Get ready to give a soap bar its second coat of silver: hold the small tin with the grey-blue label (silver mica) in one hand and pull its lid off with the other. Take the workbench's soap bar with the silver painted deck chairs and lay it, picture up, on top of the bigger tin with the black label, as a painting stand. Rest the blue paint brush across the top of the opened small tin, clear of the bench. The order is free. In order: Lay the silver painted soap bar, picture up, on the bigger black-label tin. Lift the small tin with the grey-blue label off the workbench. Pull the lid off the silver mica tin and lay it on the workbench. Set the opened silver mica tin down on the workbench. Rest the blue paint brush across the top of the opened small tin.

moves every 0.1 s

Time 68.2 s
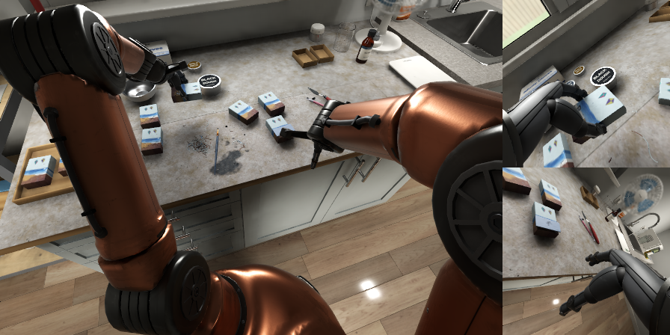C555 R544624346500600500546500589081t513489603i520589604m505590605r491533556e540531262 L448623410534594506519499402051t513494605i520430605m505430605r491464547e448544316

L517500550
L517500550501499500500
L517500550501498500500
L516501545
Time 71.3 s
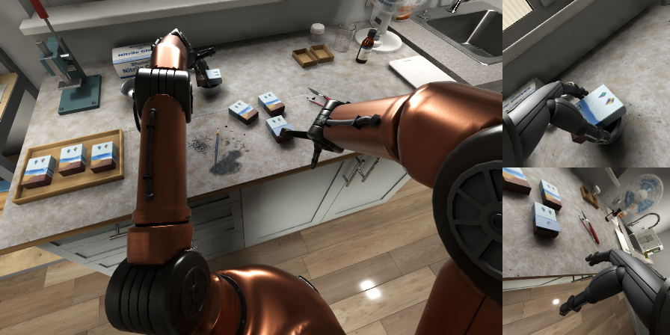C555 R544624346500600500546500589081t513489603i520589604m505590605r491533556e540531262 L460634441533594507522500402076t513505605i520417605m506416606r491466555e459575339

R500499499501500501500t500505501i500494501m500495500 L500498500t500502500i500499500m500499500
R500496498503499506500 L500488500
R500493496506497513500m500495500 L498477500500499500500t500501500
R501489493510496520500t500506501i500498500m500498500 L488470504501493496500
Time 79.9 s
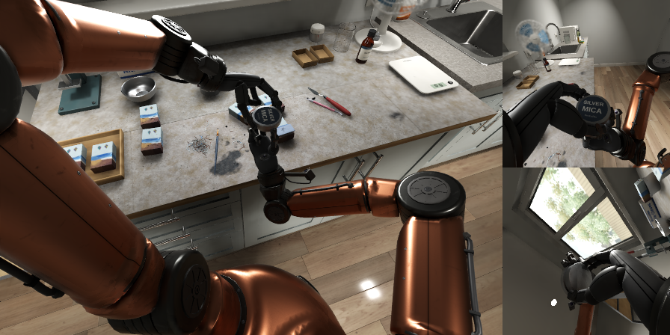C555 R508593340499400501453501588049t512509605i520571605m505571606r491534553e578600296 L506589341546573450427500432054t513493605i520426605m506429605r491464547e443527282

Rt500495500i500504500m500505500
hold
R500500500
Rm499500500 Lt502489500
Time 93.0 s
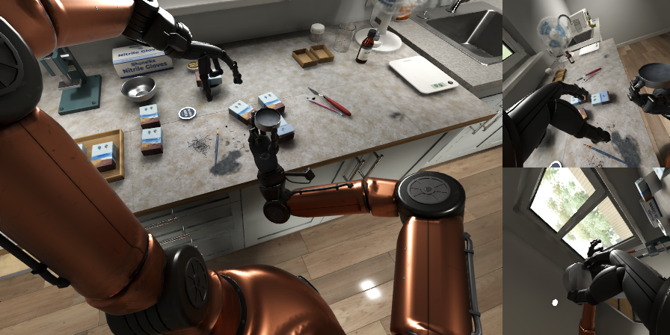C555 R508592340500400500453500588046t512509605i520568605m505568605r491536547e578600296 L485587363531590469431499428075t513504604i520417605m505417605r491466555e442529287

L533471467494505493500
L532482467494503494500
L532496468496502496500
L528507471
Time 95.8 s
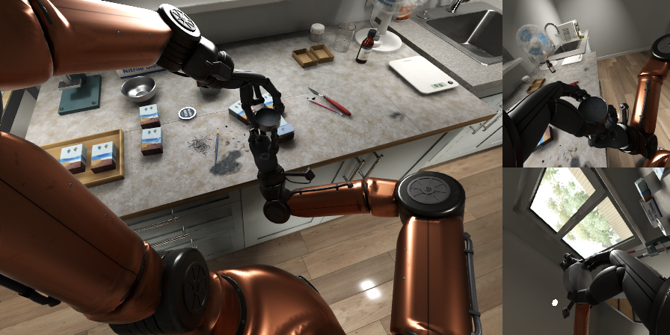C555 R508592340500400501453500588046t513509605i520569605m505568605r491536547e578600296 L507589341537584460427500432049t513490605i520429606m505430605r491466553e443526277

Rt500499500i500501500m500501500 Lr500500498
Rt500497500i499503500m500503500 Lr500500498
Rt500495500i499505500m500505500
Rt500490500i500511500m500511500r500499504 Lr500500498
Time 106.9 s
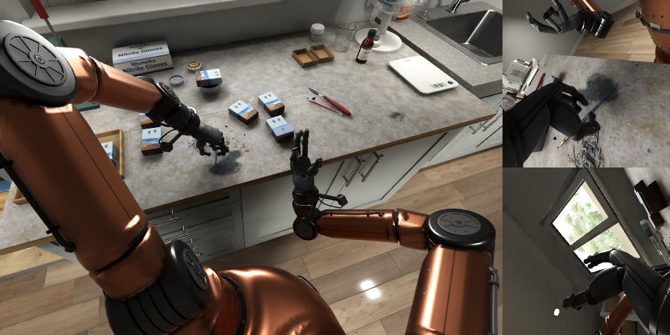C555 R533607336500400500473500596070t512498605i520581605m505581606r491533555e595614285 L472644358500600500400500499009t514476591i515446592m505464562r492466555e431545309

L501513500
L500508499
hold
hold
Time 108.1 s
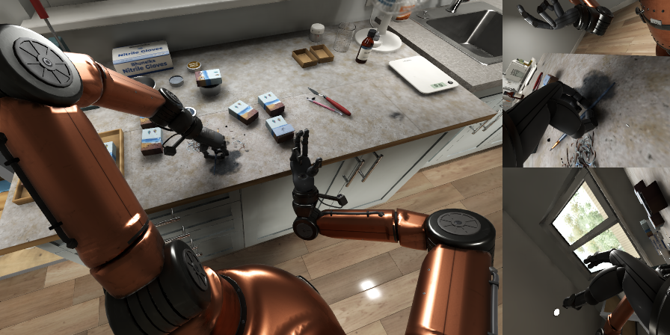C555 R533607336500400500473500596070t512498605i520581605m505581606r491533555e595614285 L473648359500600500400500499000t514469591i516454591m505464562r492466555e430547311

Lt500497500i500504500
Lt500499499i500501499
Lt501497498i501503498m500500498r500500498
Lm500500497
Li501504499r500500497
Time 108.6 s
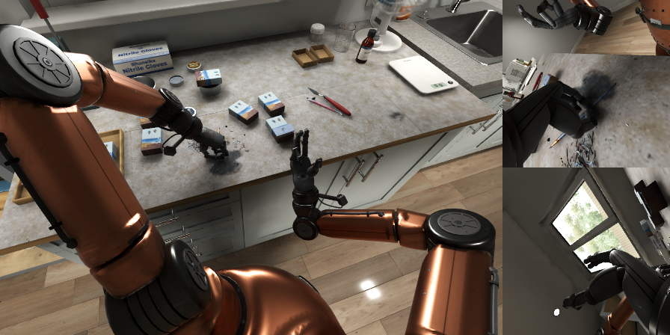C555 R533607336500400500473500596070t512498605i520581605m505581606r491533555e595614284 L473648359500600500400500499000t515468590i516454591m505464561r492466554e430547311

Lm500500497
hold
Lm500500497r500500498
hold
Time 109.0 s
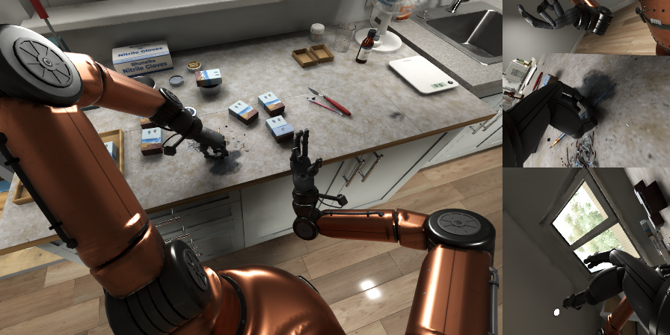C555 R533607336500400500473500596070t512498605i520581605m505581606r491533555e595614285 L473648359500600500400500499000t515468590i516455591m505464557r492466551e430547311

L499500499
L499497499m500500498r500499498
L499494499
L500491500
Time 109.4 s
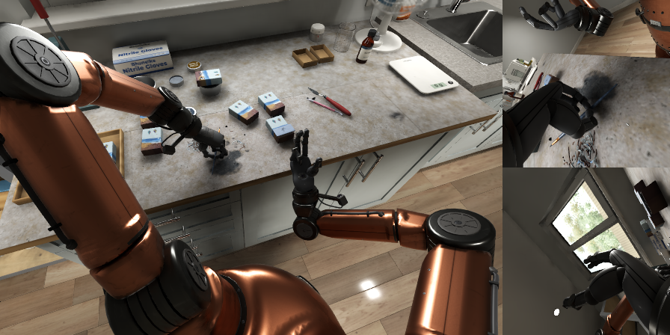C555 R533607336500400500473500596070t512498605i520581605m505581606r491533555e595614284 L472646358500600500400500499000t515469590i516455592m505464555r492466549e431546310

L500488500
L500482500t500496499i500504498m500499499r500499499
L500474501
L499462504500498499500
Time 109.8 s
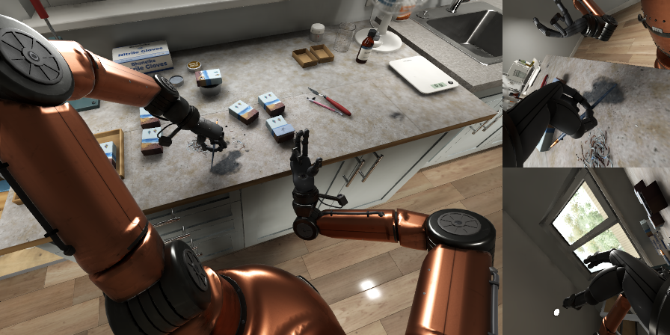C555 R533607336500400500473500596070t512498605i520581605m505581606r491533555e595614284 L472637359500600500400500498000t514468591i516455592m505463554r491465548e432543306

L496457511500494499500
L489465526500487497500
L483478540501480496500
L480490549501476495500
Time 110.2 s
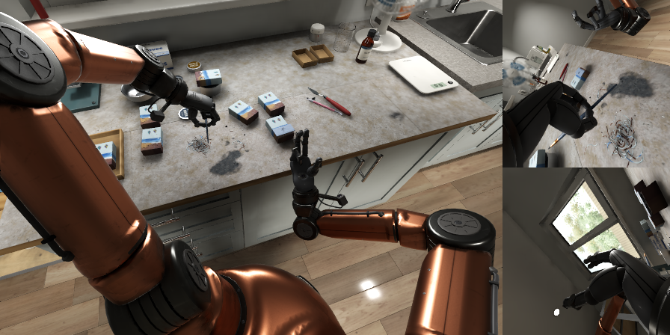C555 R533607336500400500473500596070t512498605i520581605m505581606r491533555e595614284 L467624372504600501403504476000t514468591i516455592m505463554r492464548e433539303

L480497551502474495500
L480500550502474496500
L479500550503475496500
L479500550504475496500
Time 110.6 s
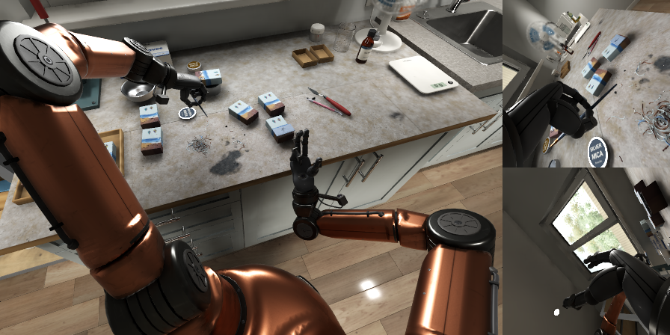C555 R533607336500400500473500596070t512498605i520581605m505581606r491533555e595614284 L459624394510599506419512442000t514468591i516455592m505463554r492464548e431546310

L480500549504475496500
L480500550504474497500
L480500551504474497500
L481500550505474497500
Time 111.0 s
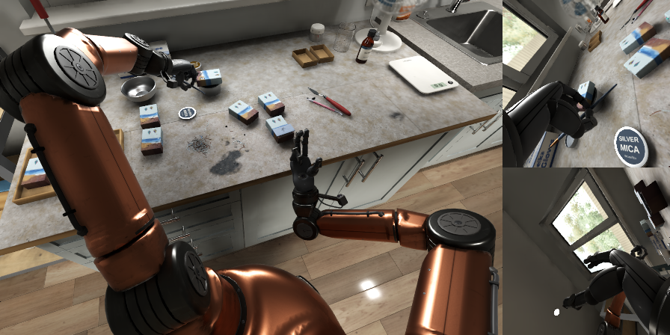C555 R533607336500400500473500596070t512498605i520581605m505581606r491533555e595614284 L450624416511598515448519417000t514468591i516455592m505463554r492464548e432553318

L481500550505475498500
L481500550505475499500
L481500550505474499500
L480502550506474500500
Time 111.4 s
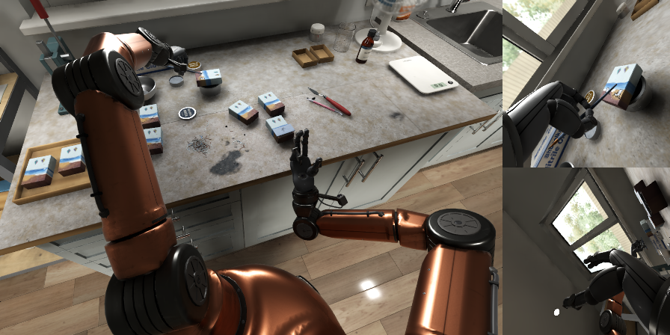C555 R533607336500400500473500596070t512498605i520581605m505581606r491533555e595614284 L441624438505597525483525405000t514468591i516455592m505463554r492464548e440563329

L483508546506477500500
L489520535504482500500
L493530522503489501500
L497532510502495501500
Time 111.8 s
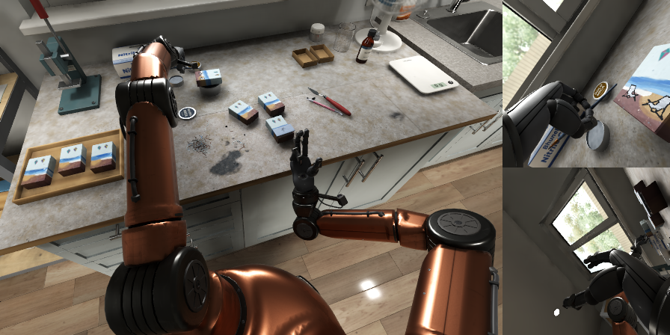C555 R533607336500400500473500596070t512498605i520581605m505581606r491533555e595614284 L437634451499595530504530405000t514468591i516455592m505463554r492464548e450580339

L498526502
L500514499
hold
hold
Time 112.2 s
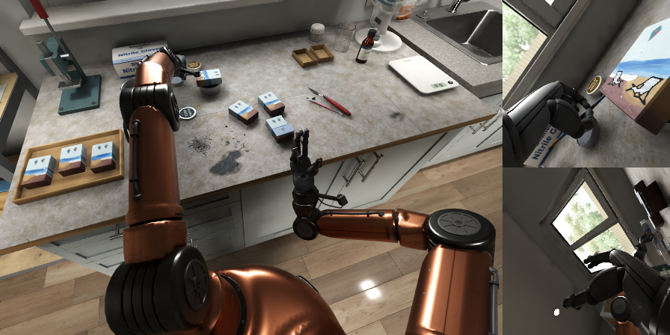C555 R533607336500400500473500596070t512498605i520581605m505581606r491533555e595614284 L436639452499595531505531405000t514468591i516455592m505463554r492464548e450584340

hold
L499504500
L499509500
L499511500
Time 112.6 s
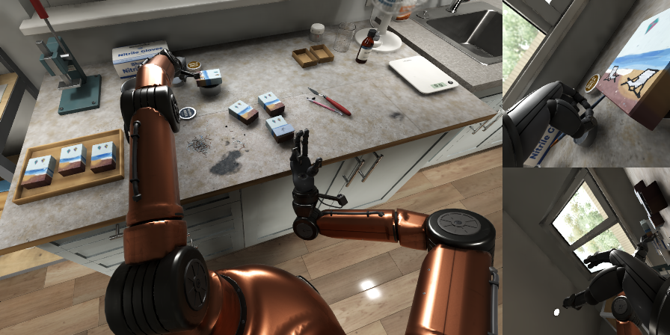C555 R533607336500400500473500596070t512498605i520581605m505581606r491533555e595614284 L436642452498595531505531405000t514468591i516455592m505463554r492464548e449586340

L499509500t501498499
L499506500t500499499i500501499
Lt500501500i500499500
Lt500503500i500496500
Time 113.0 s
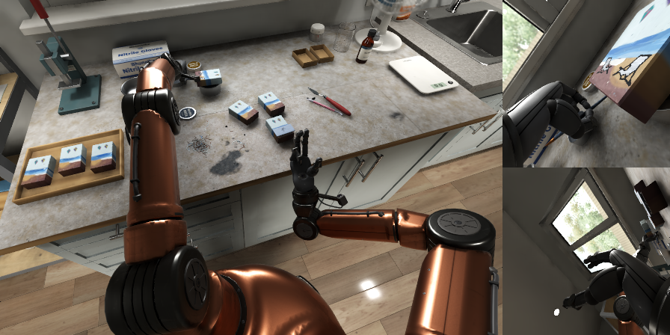C555 R533607336500400500473500596070t512498605i520581605m505581606r491533555e595614284 L436644452499595531505531405000t515469591i516454592m505463554r492464548e449588341

Lt500505500i499495500
Lt500508501i499491500m500501504r500501503
Lt500506500m500501506r500501504
L500499499m500501506r500501505
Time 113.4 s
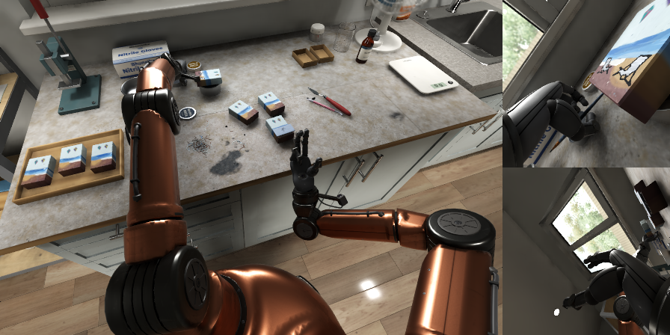C555 R533607336500400500473500596070t512498605i520581605m505581606r491533555e595614284 L436644452498595531505531405009t515476591i515445592m505464558r492466551e449588341

Lm500500504r500501504
Lm500500503
Lr500500502
hold
hold
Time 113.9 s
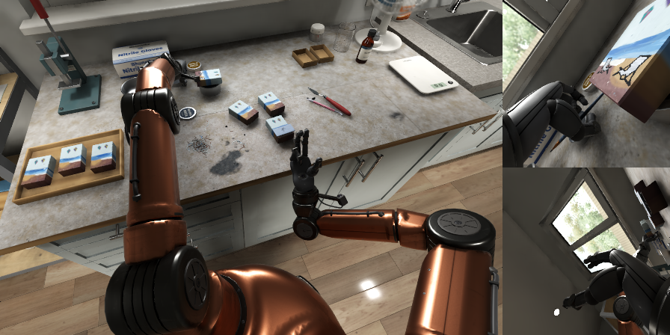C555 R533607336500400500473500596070t512498605i520581605m505581606r491533555e595614284 L436644452498595531505531405010t515477591i515445592m505464562r492466555e449587341

L500491500
L500482499
L501477496499500500500
L502477492497500500500t499506500i499494500
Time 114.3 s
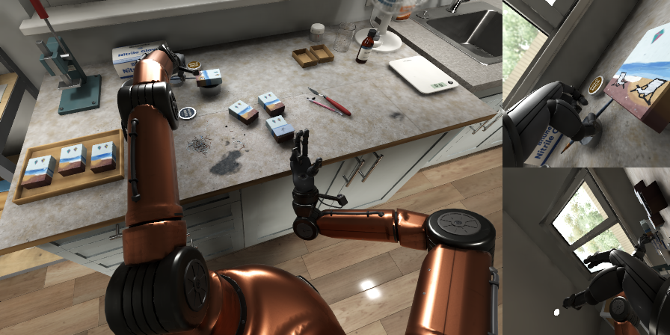C555 R533607336500400500473500596070t512498605i520581605m505581606r491533555e595614284 L436636451499595530505530405011t515477591i515444592m505464562r492466555e449583340

L504475483494500500500t498516503i498483503
L505474473492500500500t499519510i498477512
L506471465490500499500t499521512i499473511
L507472463488500499500t502520509
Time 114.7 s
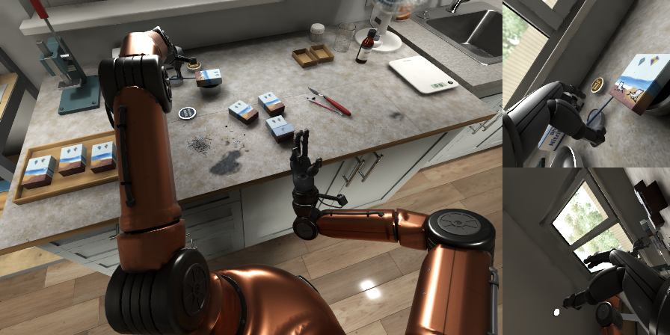C555 R533607336500400500473500596070t512498605i520581605m505581606r491533555e595614285 L439625438499598518505518402048t513499602i512415604m505464562r492466555e452566334

L507471463487500499500t501514503
L507473464488500499500t499508500
L505478471491500500500e510476484
L504485479493500500500
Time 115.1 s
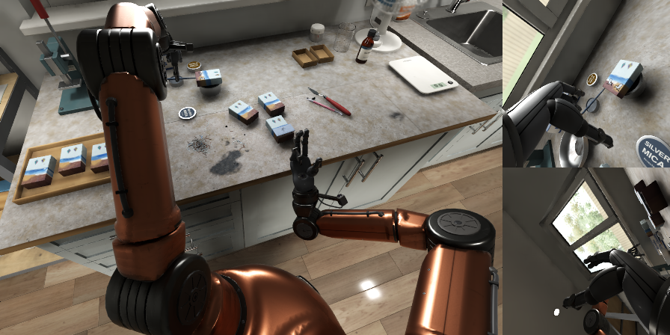C555 R533607336500400500473500596070t512498605i520581605m505581606r491533555e595614285 L441615424499600503505503400061t513511603i513411604m505464562r492466555e456552326

L503492490
L500497497
L499500499499500500500
hold
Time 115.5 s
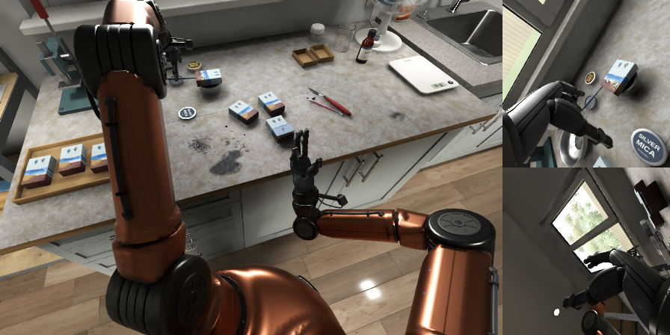C555 R533607336500400500473500596070t512498605i520581605m505581606r491533555e595614284 L442614422500600500505500400061t512511603i513411604m505464562r492466555e457550324

hold
hold
hold
hold
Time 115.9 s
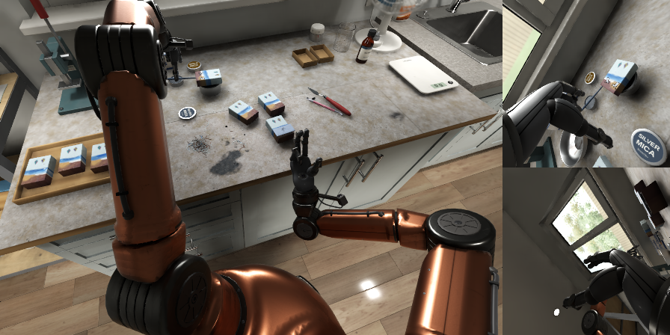C555 R533607336500400500473500596070t512498605i520581605m505581606r491533555e595614284 L441614422500600500505500400061t512511603i513411604m505464562r492466555e457550324

hold
L500499500
hold
hold
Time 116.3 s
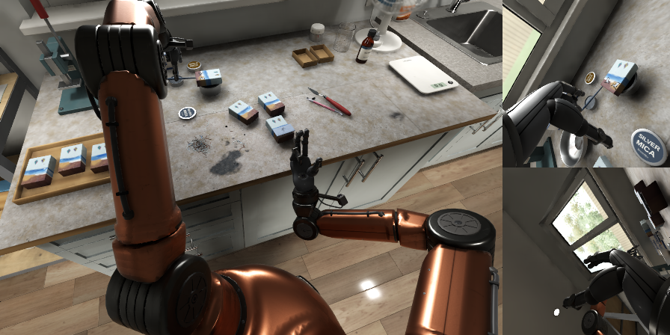C555 R533607336500400500473500596070t512498605i520581605m505581606r491533555e595614284 L442613422500600500505500400061t512511603i513411604m505464562r492466555e457550324

done
